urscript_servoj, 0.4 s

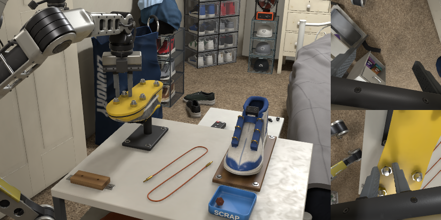R joints 132 17 -122 85 132 -80 154, 458 -74 188, 0 0 -100, 98 -20 0, 26. L joints 14 121 11 112 129 -100 25, 294 370 259, 0 0 -100, 0 100 0, 110. Torso joints 294. Base. Camera 283 -1210 633, 24 88 -40, 97 -26 -1
servoj([2.3036, 0.2884, -2.1307, 1.4775, 2.3032, -1.4012, 2.6869]) # right
rq_move(195) # right
servoj([0.2390, 2.1202, 0.1934, 1.9587, 2.2470, -1.7413, 0.4358]) # left
rq_move(0) # left
set_torso([0.294])
set_base([0.000, 0.000, 0.0000])

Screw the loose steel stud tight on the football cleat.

servoj([2.2405, 0.3216, -2.0302, 1.4763, 2.2183, -1.4587, 2.1040]) # right
servoj([0.2399, 2.1192, 0.1924, 1.9586, 2.2462, -1.7416, 0.4354]) # left
set_base([0.000, 0.000, -0.0001])
